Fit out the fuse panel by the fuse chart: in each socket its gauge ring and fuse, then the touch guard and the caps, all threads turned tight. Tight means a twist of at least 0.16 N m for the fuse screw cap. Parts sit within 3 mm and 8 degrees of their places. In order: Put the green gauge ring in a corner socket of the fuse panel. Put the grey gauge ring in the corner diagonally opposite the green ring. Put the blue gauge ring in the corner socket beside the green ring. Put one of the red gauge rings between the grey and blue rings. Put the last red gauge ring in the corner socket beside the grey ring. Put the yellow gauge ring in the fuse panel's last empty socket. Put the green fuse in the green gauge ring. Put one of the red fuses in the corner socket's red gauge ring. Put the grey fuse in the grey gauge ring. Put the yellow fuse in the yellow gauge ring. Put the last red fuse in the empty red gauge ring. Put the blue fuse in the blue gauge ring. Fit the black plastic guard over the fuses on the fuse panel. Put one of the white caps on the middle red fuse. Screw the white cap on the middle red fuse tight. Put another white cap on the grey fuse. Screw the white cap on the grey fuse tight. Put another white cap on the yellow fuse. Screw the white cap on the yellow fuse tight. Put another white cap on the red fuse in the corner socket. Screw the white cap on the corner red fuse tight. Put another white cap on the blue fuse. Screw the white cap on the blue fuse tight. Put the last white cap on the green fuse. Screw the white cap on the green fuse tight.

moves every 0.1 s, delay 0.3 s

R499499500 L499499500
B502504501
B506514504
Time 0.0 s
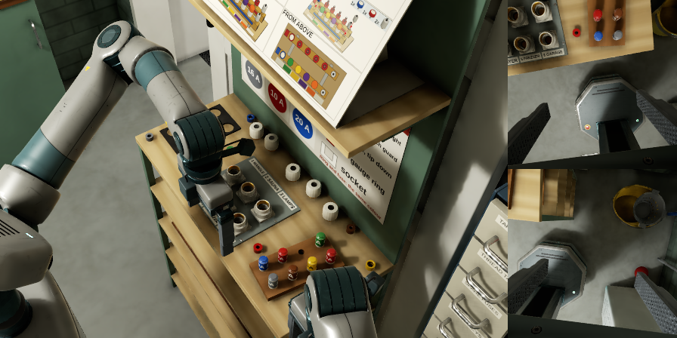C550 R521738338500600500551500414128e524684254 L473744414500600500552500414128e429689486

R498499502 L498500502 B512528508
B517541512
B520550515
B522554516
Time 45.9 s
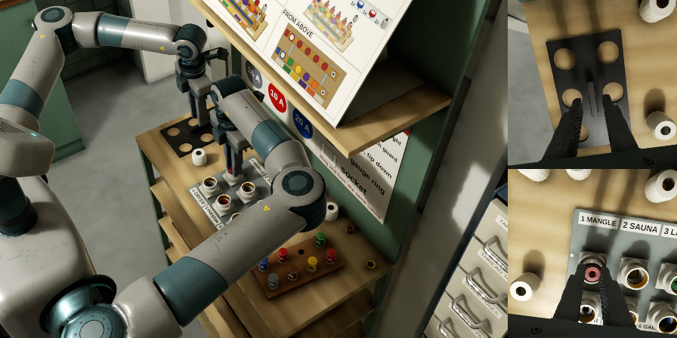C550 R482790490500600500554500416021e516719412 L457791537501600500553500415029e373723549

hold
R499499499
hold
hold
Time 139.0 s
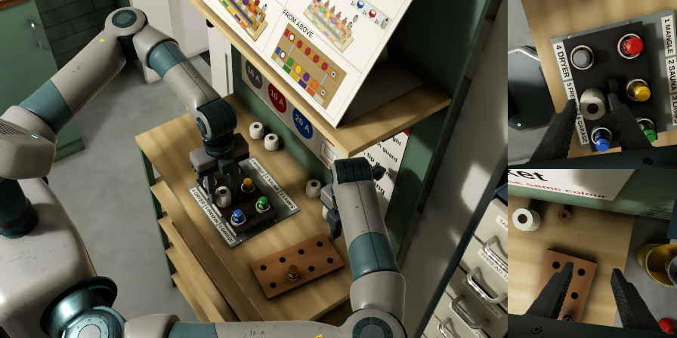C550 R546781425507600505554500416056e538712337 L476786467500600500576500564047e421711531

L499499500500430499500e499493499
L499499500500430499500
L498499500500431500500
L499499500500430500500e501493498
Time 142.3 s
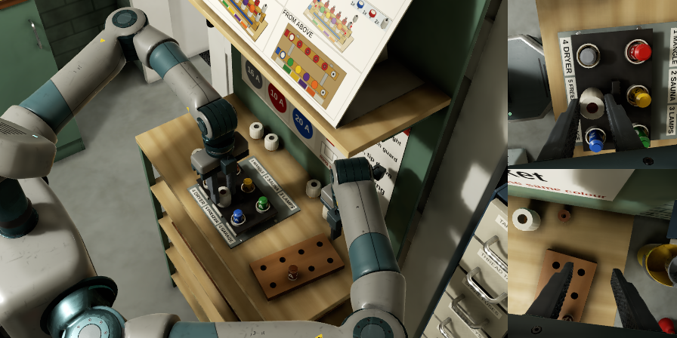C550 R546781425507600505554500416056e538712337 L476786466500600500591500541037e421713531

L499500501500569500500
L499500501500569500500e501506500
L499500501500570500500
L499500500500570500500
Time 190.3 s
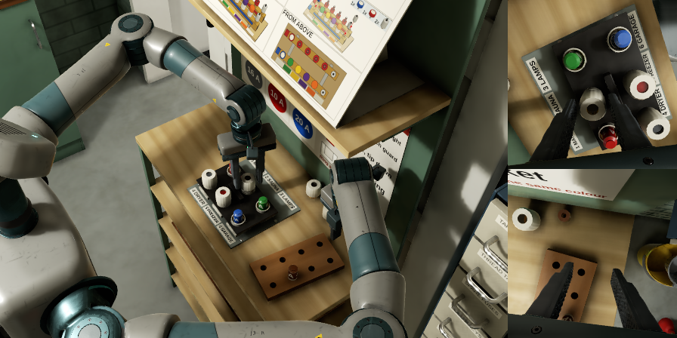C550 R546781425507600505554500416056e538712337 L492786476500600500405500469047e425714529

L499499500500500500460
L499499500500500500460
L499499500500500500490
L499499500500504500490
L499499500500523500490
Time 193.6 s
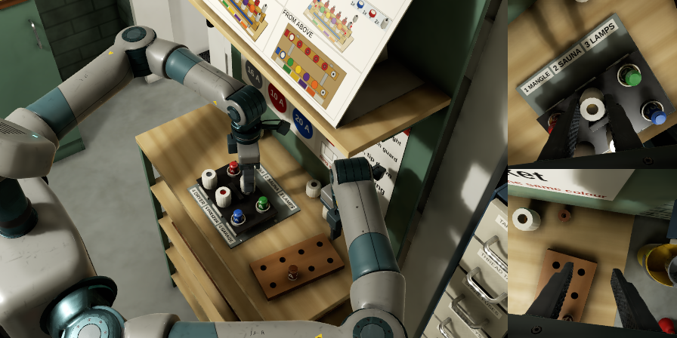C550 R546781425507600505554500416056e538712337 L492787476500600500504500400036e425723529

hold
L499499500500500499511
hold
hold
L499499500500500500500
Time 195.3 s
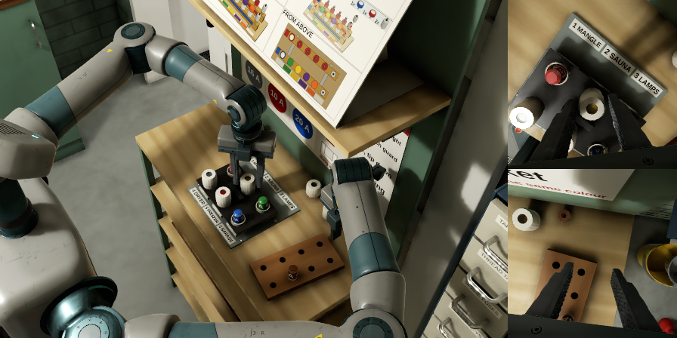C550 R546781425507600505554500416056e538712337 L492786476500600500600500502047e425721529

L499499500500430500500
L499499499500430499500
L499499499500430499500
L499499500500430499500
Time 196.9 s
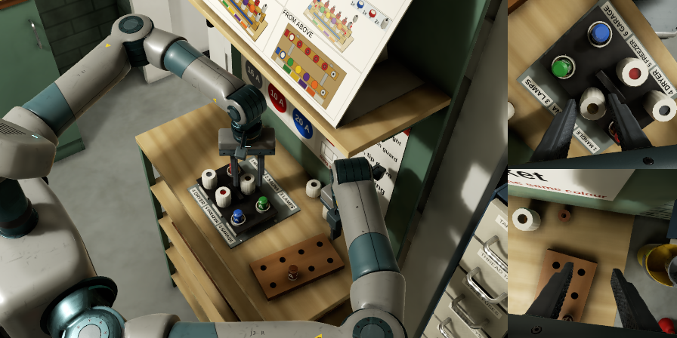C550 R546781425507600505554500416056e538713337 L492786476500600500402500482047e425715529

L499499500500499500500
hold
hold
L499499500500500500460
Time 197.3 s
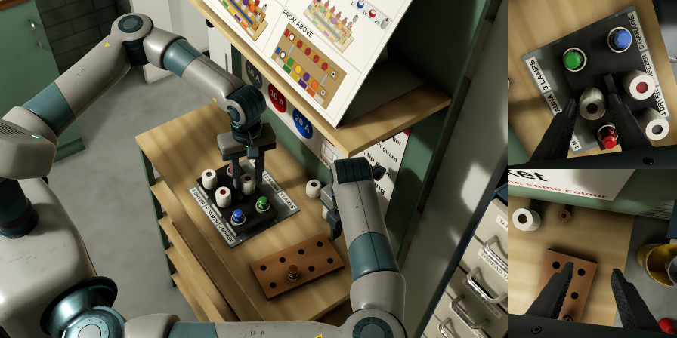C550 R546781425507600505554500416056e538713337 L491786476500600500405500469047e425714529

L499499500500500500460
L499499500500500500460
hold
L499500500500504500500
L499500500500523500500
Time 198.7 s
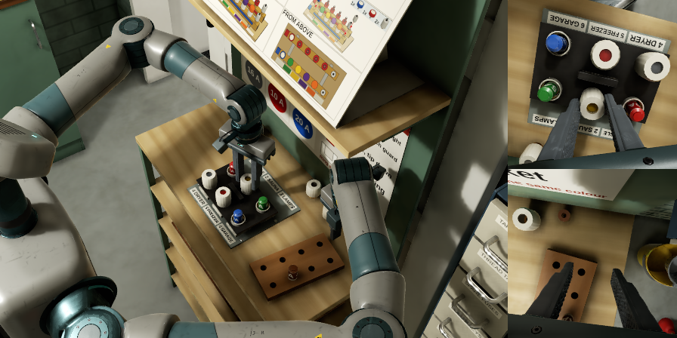C550 R546781425507600505554500416056e538712337 L492786476500600500432500574037e425717529

L499500500500571500500
L499500500500571500500
L499500500500570500500
L499500500500570500500
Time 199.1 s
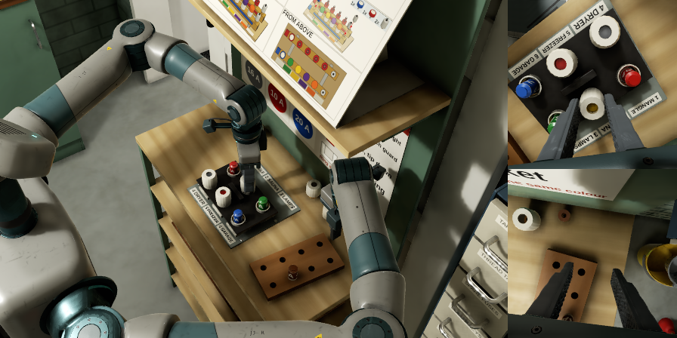C550 R546781425507600505554500416056e538712337 L492786476500600500509500600037e425719529

L499500500500570500500
L499500500500570500500e500502500
L499500500500570500500
L499500500500570500500
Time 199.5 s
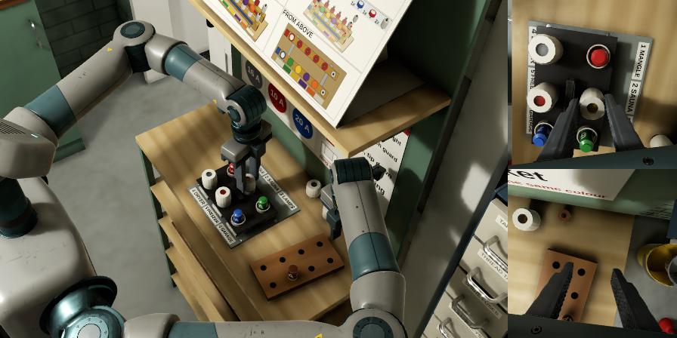C550 R546781425507600505554500416056e538712337 L492786476500600500573500568037e425720529

L499500500500570500500
L499500500500570500500
L499500500500571500500
L499500500500571500500
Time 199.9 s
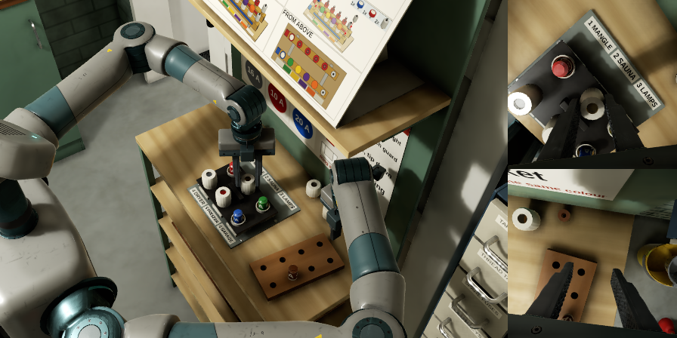C550 R546781425507600505554500416056e538713337 L492786476500600500600500492037e425721529

L499500500500570500500e500501500
L499500500500566500500
L499500500500547500500
L499500500500525500500
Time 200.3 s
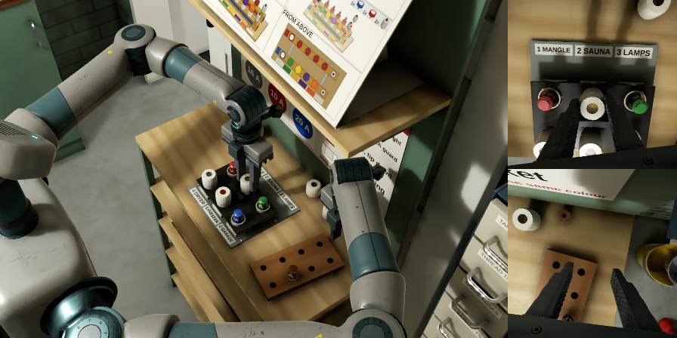C550 R546781425507600505554500416056e538713337 L491786476500600500560500420037e425722529

hold
hold
hold
hold
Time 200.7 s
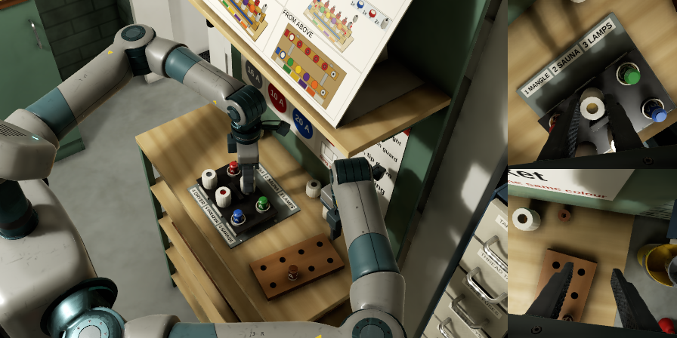C550 R546781425507600505554500416056e538713337 L491786476500600500504500400037e425722529

L499500500500500500510
hold
hold
hold
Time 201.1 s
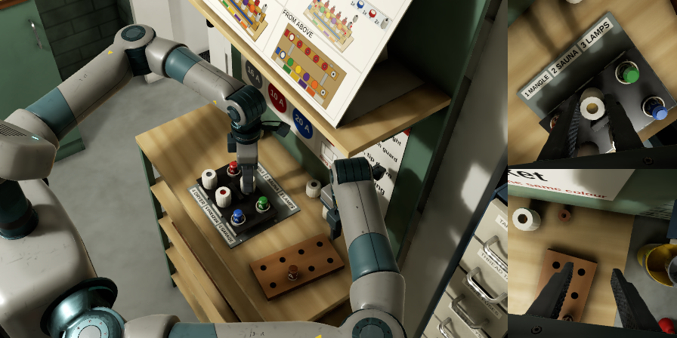C550 R546781425507600505554500416056e538713337 L491786476500600500503500400047e425722529

L499498500500488499500
L499498500500466499500
L499498500500446500500
L499499500500434500500
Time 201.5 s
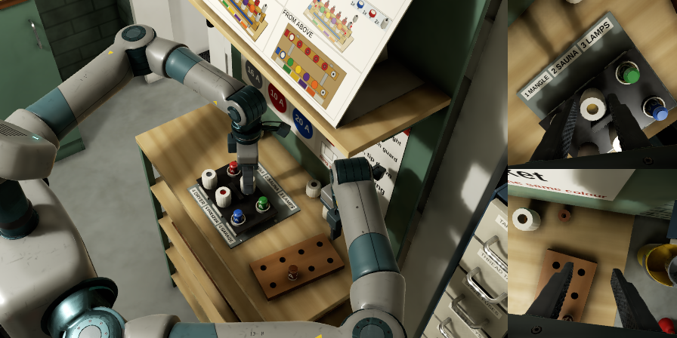C550 R546781425507600505554500416056e538713337 L492787476500600500503500400047e425722529

L499499500500431500500
L499498500500430500500e501496499
L498498500500430500500
L498498500500430500500
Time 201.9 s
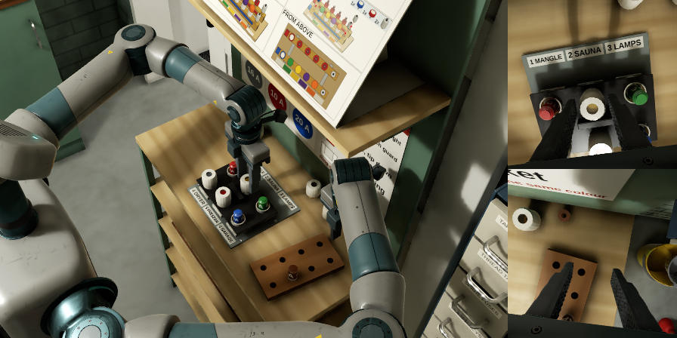C550 R546781425507600505554500416056e538713337 L492786476500600500560500420047e425722529

L498499500500430500500
L499499500500431499500
L499499500500431499500e498496501
L499499500500431499500
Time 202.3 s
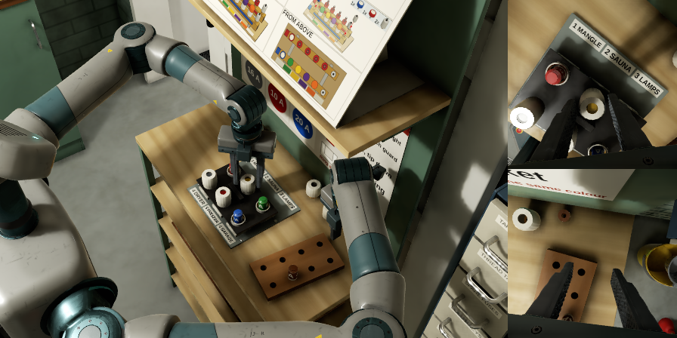C550 R546781425507600505554500416056e538713337 L492786476500600500600500501047e425720529

L499499500499430499500
L499499500499430500500
L498499500500430500500
L498499500500430500500e502494498
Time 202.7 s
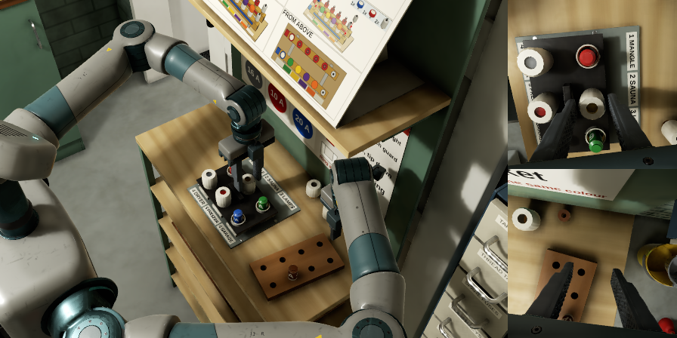C550 R546781425507600505554500416056e538713337 L492786476500600500574500567047e425719529

L499499499500430500500
L499499499500430499500
L499500500500430500500
L499499500500431500500
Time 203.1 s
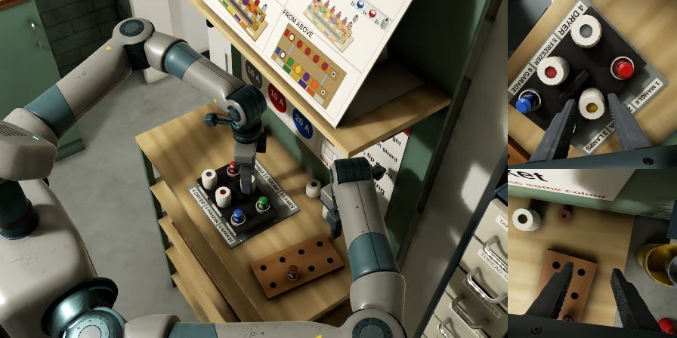C550 R546781425507600505554500416056e538713337 L492786476500600500500500600047e425718529

L499499500500431500500e500494499
L499499500500430500500
L498499500500442500500
L498499500500464500500
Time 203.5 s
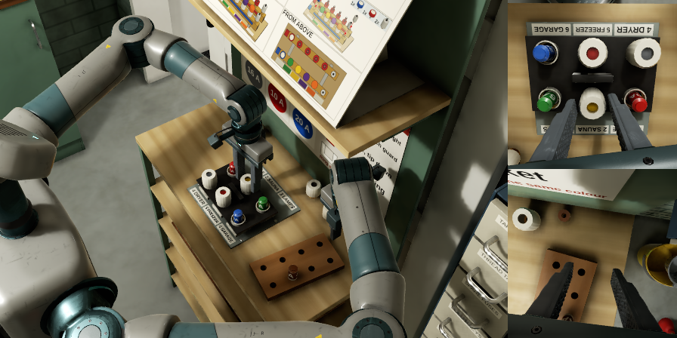C550 R546781425507600505554500416056e538713337 L492786476500600500420500560047e425715529

hold
L499499500
hold
hold
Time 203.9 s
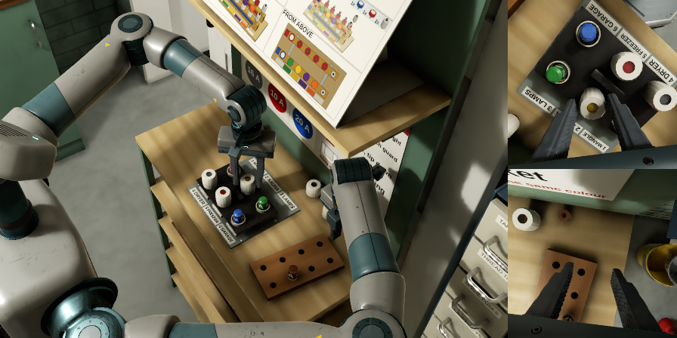C550 R546781425507600505554500416056e538713337 L492786476500600500401500512047e425714529

L499499500500501499460
L499499500500500499460
L499499500500500499463
hold
L499499500500513500500
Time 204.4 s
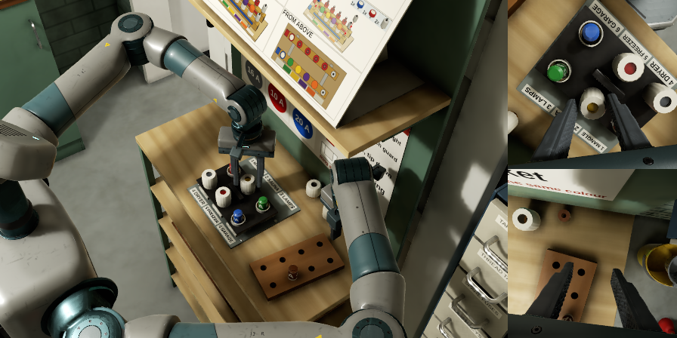C550 R546781425507600505554500416056e538713337 L492786476500600500401500512037e425714529

L499499500500535500500
L499499500500555500500
L499499500500565500500
L499499500500568500500e501505500
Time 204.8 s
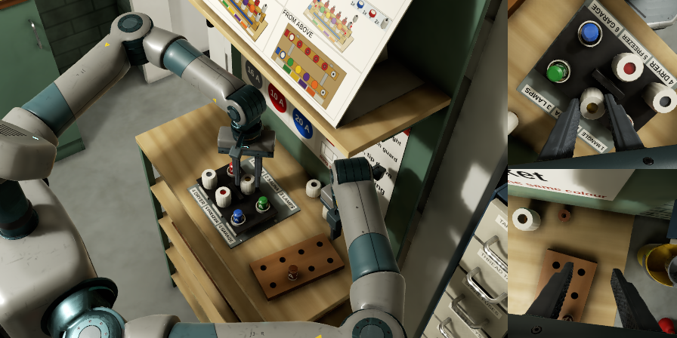C550 R546781425507600505554500416056e538713337 L492786476500600500401500515037e425714529

L499499500500569500500
L499499500500570500500
L499499500500570500500
L499499500500570500500
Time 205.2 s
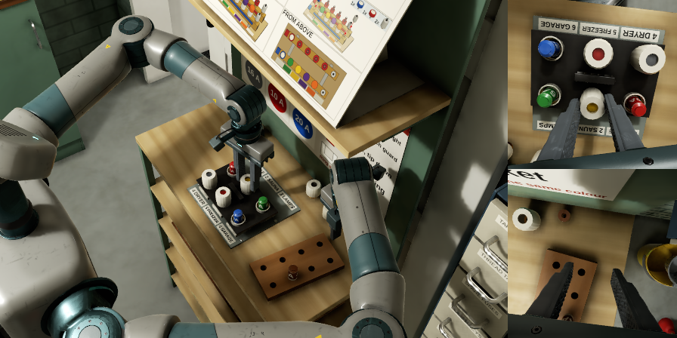C550 R546781425507600505554500416056e538713337 L492786476500600500434500575037e425716529

L499499500500570500500
L499499500500570500500e501505500
L499499500500570500500
L499499500500570500500
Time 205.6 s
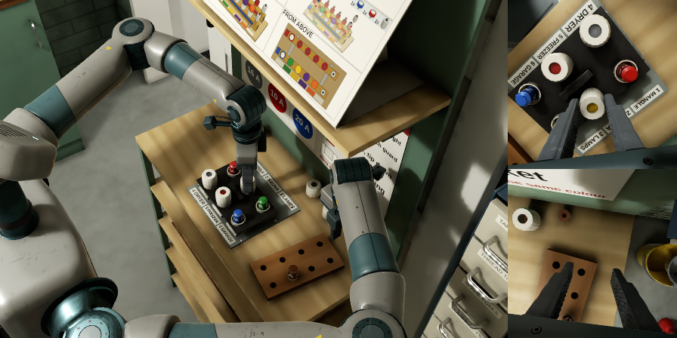C550 R546781425507600505554500416056e538713337 L492786476500600500521500598037e425718529

L499499500500570500500
L499499500500570500500
L499499500500569500500e500502500
L499499500500569500500
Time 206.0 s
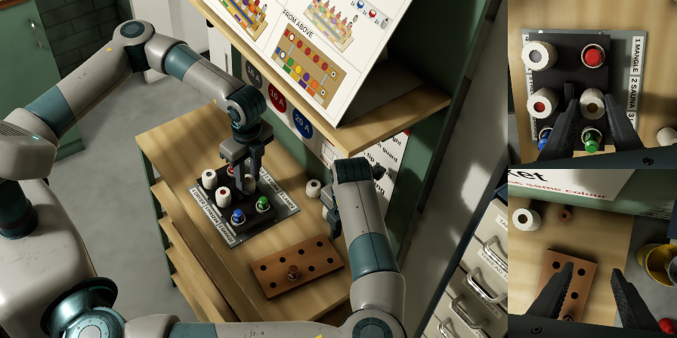C550 R546781425507600505554500416056e538713337 L492786476500600500581500559037e425719529

L499499500500570500500
L499499500500570500500
L499499500500570499500
L499499500500570500500
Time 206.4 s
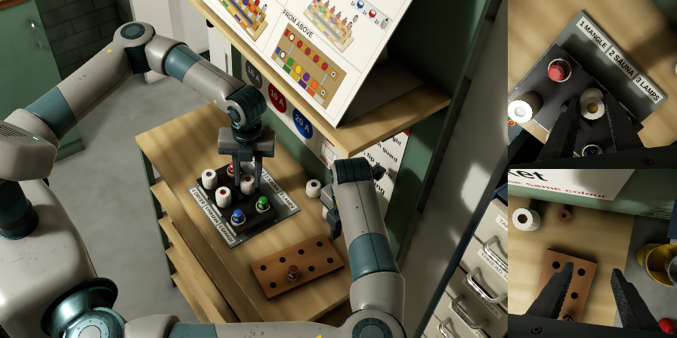C550 R546781425507600505554500416056e538713337 L492786476500600500598500481037e425721529

L498500500500571500500e502504499
L498500500500559500500
L498500500500537500500
hold
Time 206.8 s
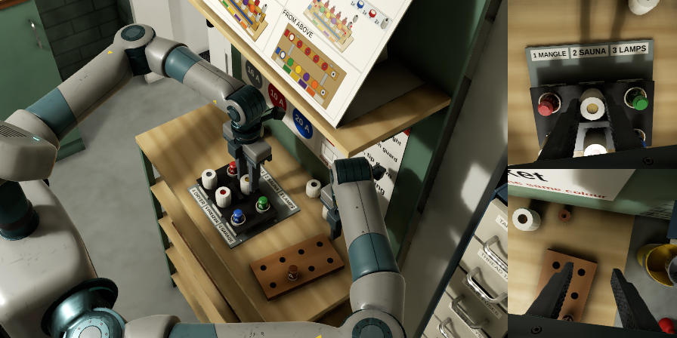C550 R546781425507600505554500416056e538713337 L492786476500600500553500415036e425722529

hold
hold
hold
L499500500500512499500
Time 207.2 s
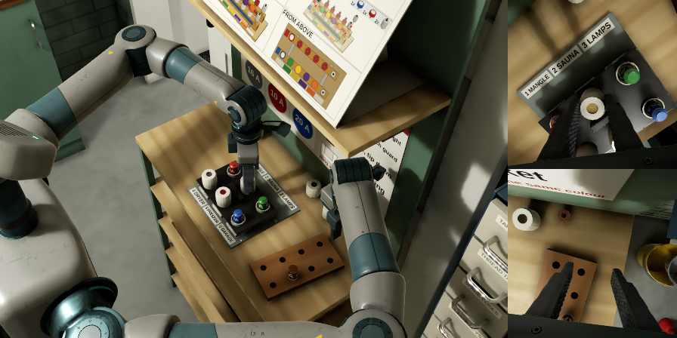C550 R546781425507600505554500416056e538713337 L492787476500600500503500400036e425723529

L499500500500521499500
L498500500500520500500
L498500500500513500500
hold
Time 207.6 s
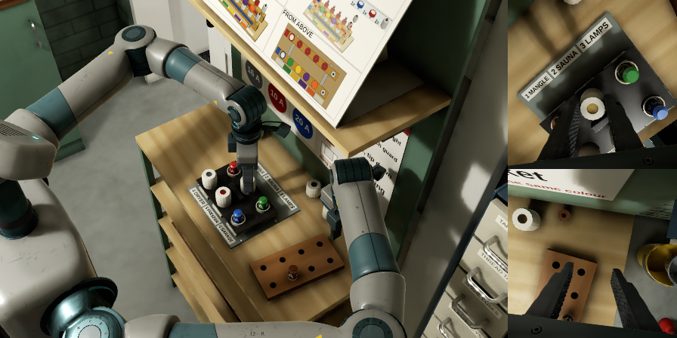C550 R546781425507600505554500416056e538713337 L492787476500600500498500400036e425723529

hold
hold
L499500500500512500500
L499500500500521500500
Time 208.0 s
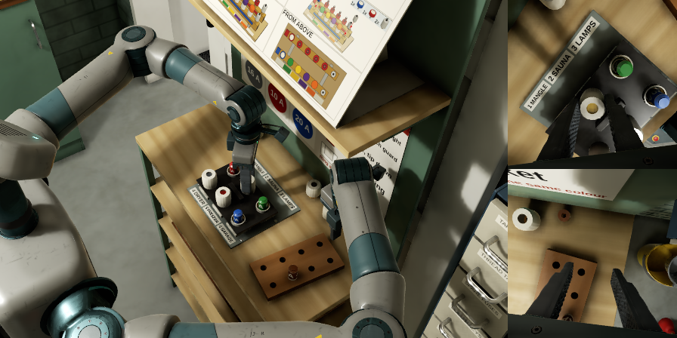C550 R546781425507600505554500416056e538713337 L492787476500600500484500401037e425723529

L499500500500520500500
hold
hold
hold
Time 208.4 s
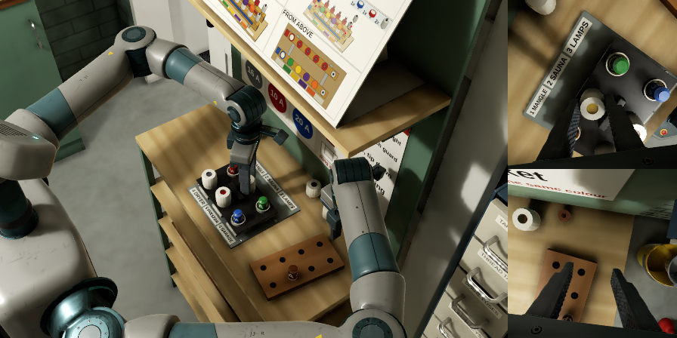C550 R546781425507600505554500416056e538713337 L492787476500600500467500405037e425724529

hold
L498499500500501500519
hold
hold
hold
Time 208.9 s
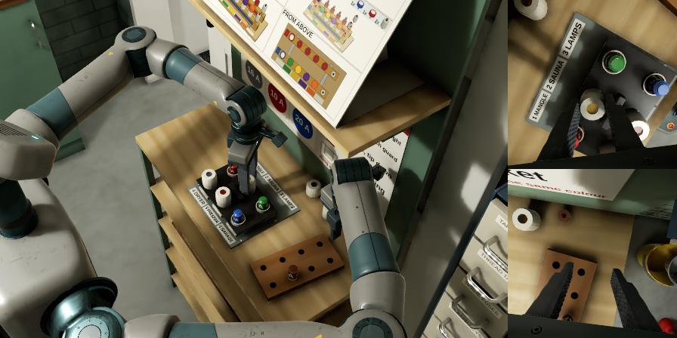C550 R546781425507600505554500416056e538713337 L492787476500600500465500406037e425724529

L499495500
L499487500
L500480508500496499500
L501477522501488499500
L503480539501479498500
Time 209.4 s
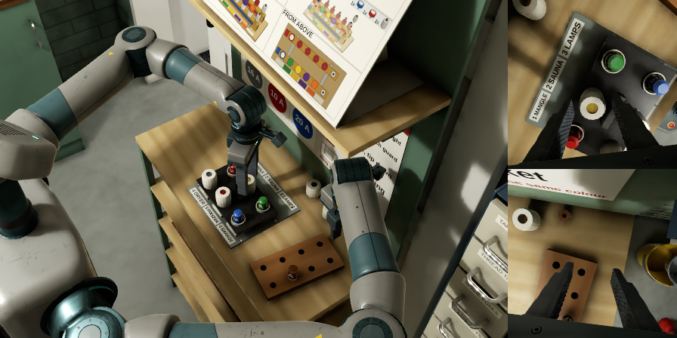C550 R546781425507600505554500416056e538713337 L491786476500600500464500407056e425723529

L504487551501473498500
L505493559500471498500e479497513
L505497562500470498500e480498512
L506498562501470497500
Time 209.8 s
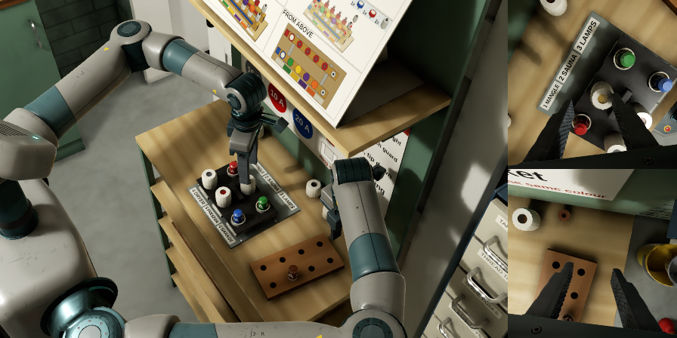C550 R546781425507600505554500416056e538713337 L493779484501600501479501402056e420719532

L506499562501470497500
L506501561501470497500
L505505561500470497500
L504512552500474497500
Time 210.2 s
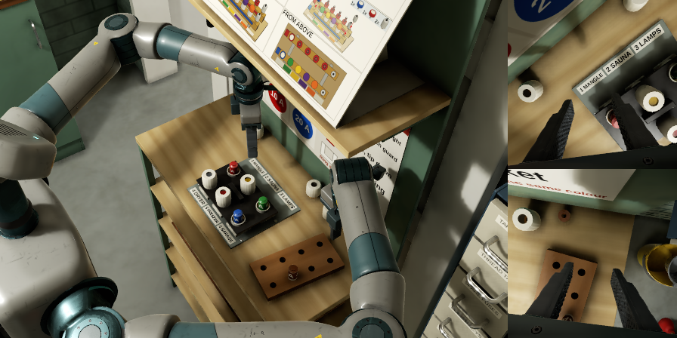C550 R546781425507600505554500416056e538713337 L495778506503600501514501401056e413719537

L503520540501479498500
L502523525501487498500
L501520512501493499500
L500513505
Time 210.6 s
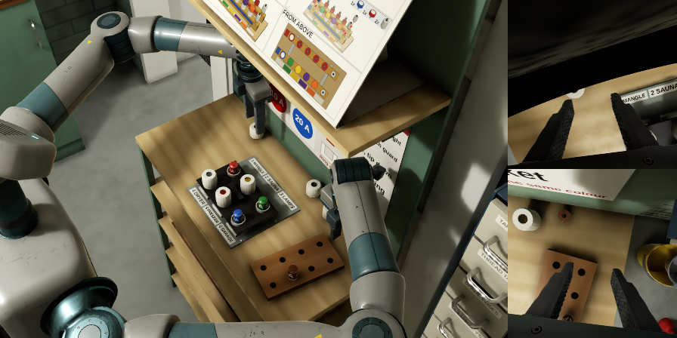C550 R546781425507600505554500416056e538713337 L497781525505600502546500411056e409721539

L499506501
hold
hold
hold
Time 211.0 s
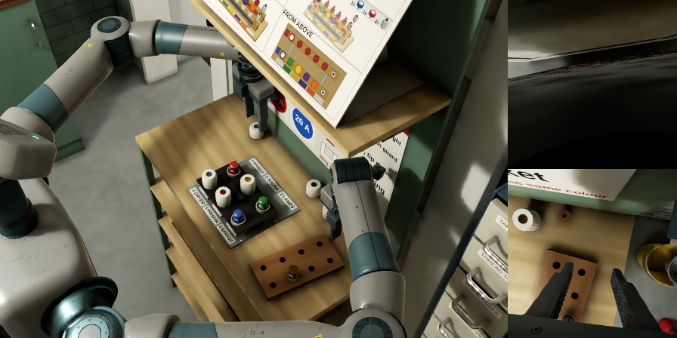C550 R546781425507600505554500416056e538713337 L498787530506600504554500416056e409724539

L499510499
L499520499
L499524500
L499519500
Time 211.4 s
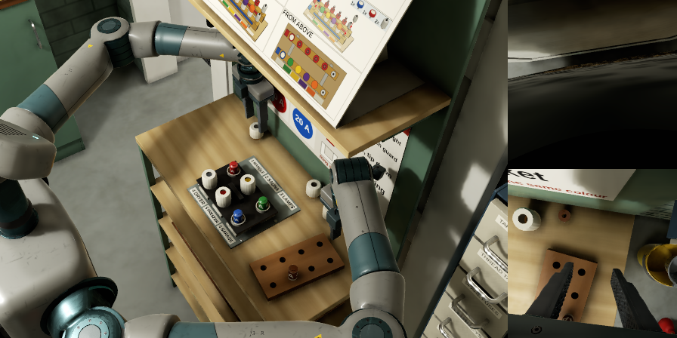C550 R546781425507600505554500416056e538713337 L498788530506600504554500416056e409725539

L499511500
hold
hold
hold
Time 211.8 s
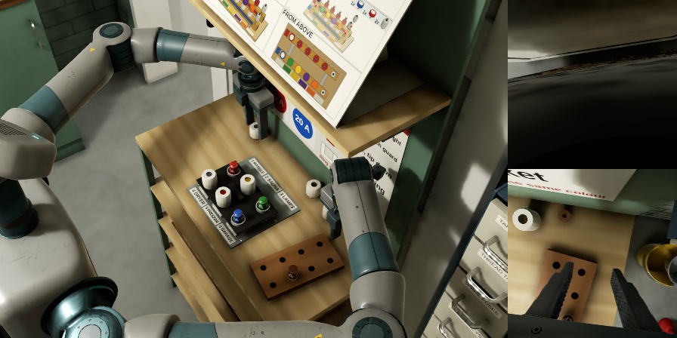C550 R546781425507600505554500416056e538713337 L497796530506600504554500416056e409729539

L499499499500500500460
L499499499500500500460
L499499499500500500460
L499499499500500500490
L499497499500500500490
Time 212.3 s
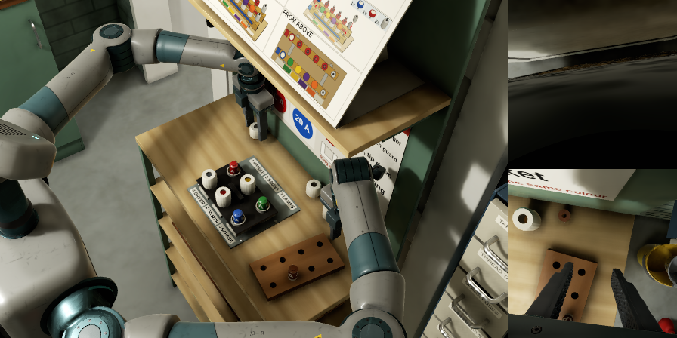C550 R546781425507600505554500416056e538713337 L497796530506600504554500416045e409729539

L499490499500500500490
L499480499
L498467497
L497458495
L495454490500498500500
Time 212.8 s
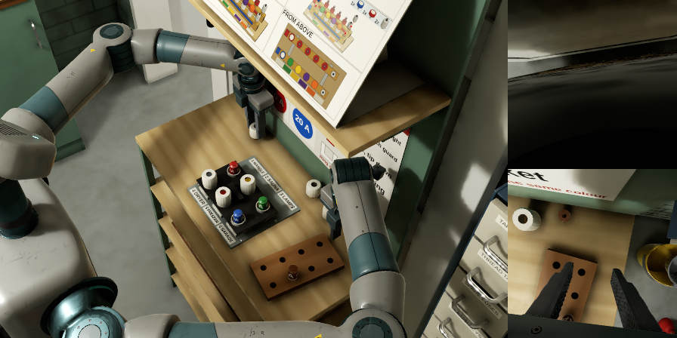C550 R546781425507600505554500416056e538713337 L497796530506600504554500416036e409728539

L494455486499493500500
L493465484498476499500e501481498
L493476485496457499500e501486498
L493485486495443499500e502490498
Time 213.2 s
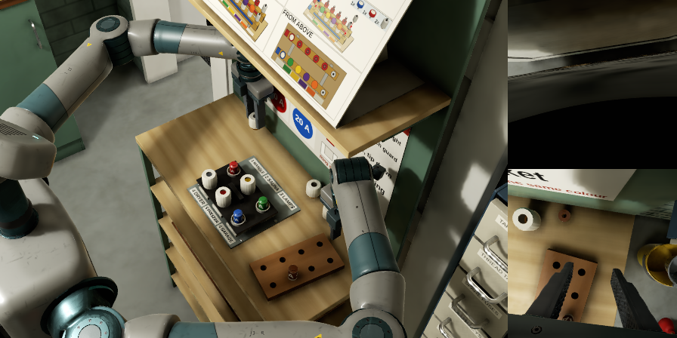C550 R546781425507600505554500416056e538713337 L497781528506600504555500417036e408720539

L493490486495437499500
L494492485495435499500
L493494484495435499500
L493496483495435499500
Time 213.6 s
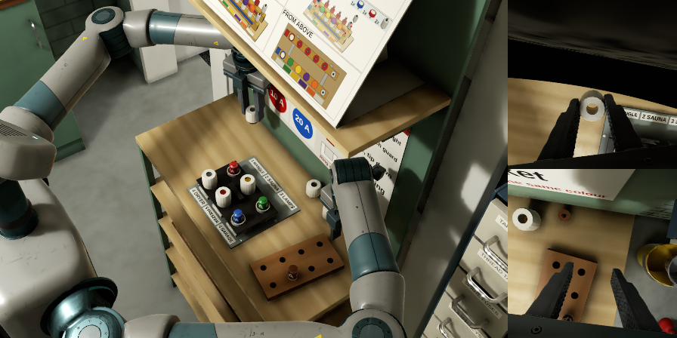C550 R546781425507600505554500416056e538713337 L495773523505600503588496453036e408716539

L492498483495436499500
L493499483495436500500
L493499483495436500500e499497500
L493499483495435500500e501495499
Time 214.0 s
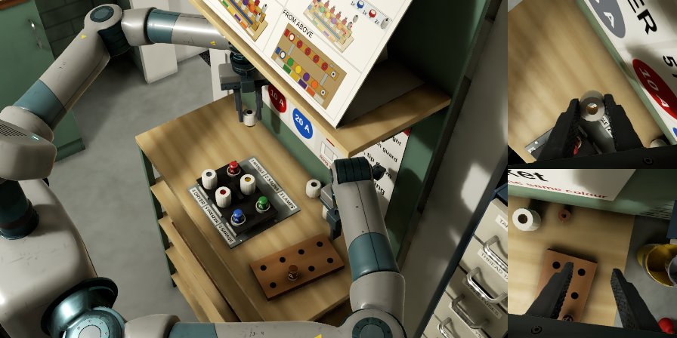C550 R546781425507600505554500416056e538713337 L493772518505600501598495519036e408715539

L492499483495435500500e501494499
L492499483495435501500
L492499483495435501500
L493499483495435502500
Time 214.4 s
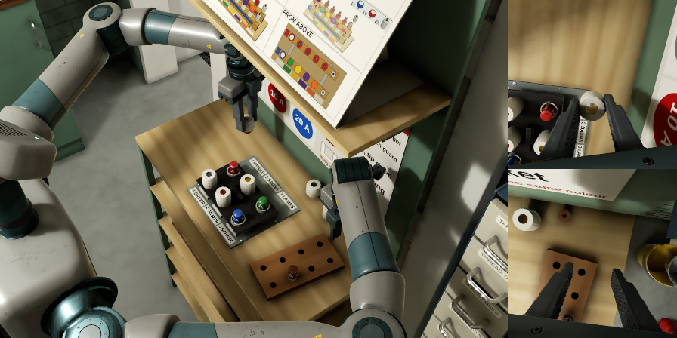C550 R546781425507600505554500416056e538713337 L491772512505600499549498587036e407713539

L493499483496435502500
L493499483496436503500
L493499482496436503500e501492498
L492499482496435503500
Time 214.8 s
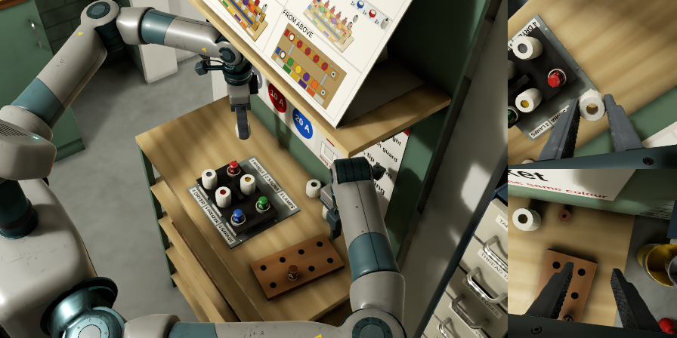C550 R546781425507600505554500416056e538713337 L488772506504600497474504597036e406712539

L493499483496435503500
L492499483496435503500
L493499484496436504500
L493500484496439504500
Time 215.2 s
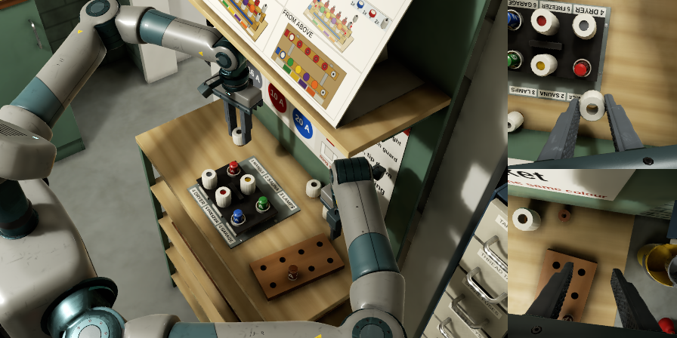C550 R546781425507600505554500416056e538713337 L486772500504600496414505551036e406709539

L493501484497445504500
L493502485498462503500
L493503486
L495502490
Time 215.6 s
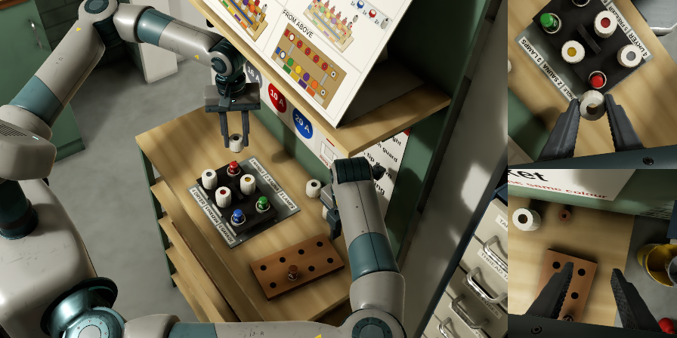C550 R546781425507600505554500416056e538713337 L484772495503600494402502479036e406707538

hold
hold
hold
L499507499500499499500e501502500
